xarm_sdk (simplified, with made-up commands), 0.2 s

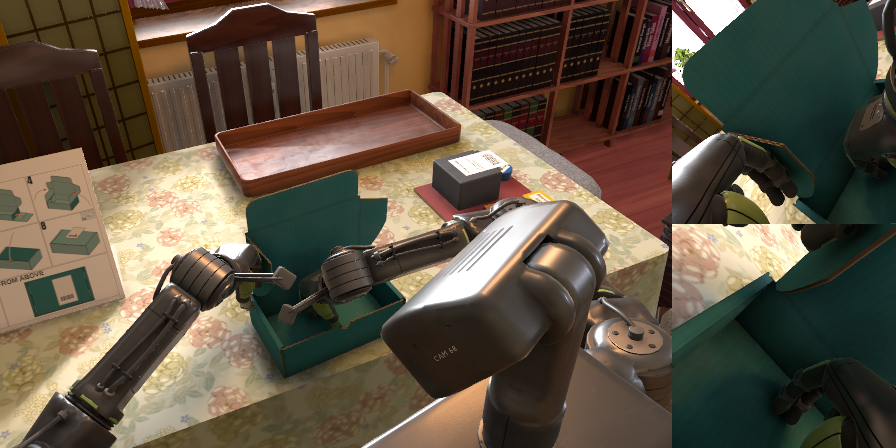R 505 -85 770, 3 -17 -99, 100 -1 3, 41, tips 13 18 124, 24 75 125, 7 74 126, -10 40 66, -21 39 59. L 529 37 886, 20 -16 -97, -78 57 -26, 27, tips 15 -25 124, 23 -67 125, 7 -68 126, -10 -40 66, -21 -39 59. Base. Camera -176 300 1544, 69 -43 -58, -55 -83 -5
right.set_servo_cartesian([504.6, -85.2, 770.4, 178.3, 9.6, 89.1])
right.set_gripper_position(366)
right.move_thumb(12.6, 18.3, 124.5)
right.move_index(24.2, 75.2, 125.3)
right.move_middle(6.6, 73.9, 125.7)
right.move_ring(-9.9, 40.2, 66.3)
right.move_little(-21.4, 38.9, 59.4)
left.set_servo_cartesian([528.6, 37.0, 885.6, -165.0, -0.4, -126.5])
left.set_gripper_position(241)
left.move_thumb(15.1, -25.5, 124.5)
left.move_index(23.1, -67.0, 124.9)
left.move_middle(6.6, -68.5, 125.6)
left.move_ring(-10.0, -40.4, 66.1)
left.move_little(-21.1, -39.5, 59.4)
base.move(0.0, 0.0, 0.0)

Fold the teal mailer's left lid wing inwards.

right.set_servo_cartesian([501.5, -87.3, 753.6, 179.8, 10.2, 89.3])
right.set_gripper_position(346)
right.move_thumb(21.7, 22.2, 124.5)
right.move_index(24.4, 78.2, 126.3)
right.move_ring(-10.0, 40.5, 66.8)
right.move_little(-20.9, 39.0, 59.1)
left.set_servo_cartesian([539.0, 9.5, 889.9, -165.3, -0.1, -124.4])
left.move_thumb(15.4, -26.4, 123.9)
left.move_index(24.0, -67.8, 124.9)
left.move_ring(-10.0, -40.5, 66.3)
left.move_little(-20.8, -39.5, 59.4)
base.move(0.0, -0.1, 0.0)
